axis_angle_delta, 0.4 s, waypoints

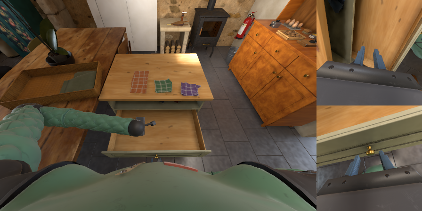R 269 17 497, 67 0 -74, 0 -100 0, 55. L 452 108 779, 48 -3 -87, -88 0 -48, 26. Base. Head 0 55. Camera 129 2 1482, 57 0 -82, 0 -100 0

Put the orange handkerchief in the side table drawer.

right position: -0.2 0.0 10.4; rotation: -0.53 0.01 -0.85 0.1
left position: 0.0 0.0 10.0; rotation: 0.95 -0.31 0.00 0.1
base: 0.0 0.0 0.0
